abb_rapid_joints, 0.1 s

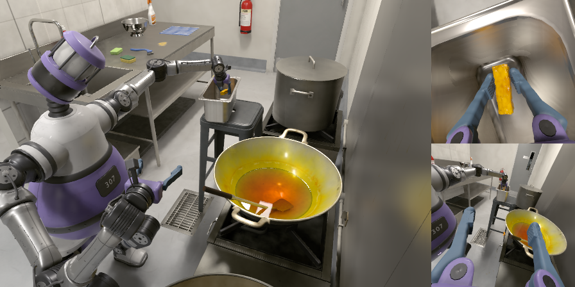R joints 54 22 -15 97 -65 85 -34, 467 -90 655, -18 98 -13, 98 18 -5, 100. L joints 32 97 -38 59 79 -71 -118, 317 876 444, 8 43 -90, 99 3 10, 26. Torso joints 68. Camera 847 -606 1172, -31 76 -57, 93 37 -1
T_ROB_R: MoveAbsJ [53.7,22.1,-15.5,96.6,-64.7,85.4,-34.2], vmax, fine, tool0;
T_ROB_R: g_MoveTo 100.0;
T_ROB_L: MoveAbsJ [32.5,96.7,-38.2,59.5,78.7,-70.5,-117.9], vmax, fine, tool0;
T_ROB_L: g_MoveTo 25.7;
Set_torso [67.6];

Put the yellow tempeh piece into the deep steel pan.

T_ROB_L: MoveAbsJ [31.1,96.1,-42.8,59.3,81.1,-65.5,-116.5], vmax, fine, tool0;
T_ROB_L: g_MoveTo 24.1;
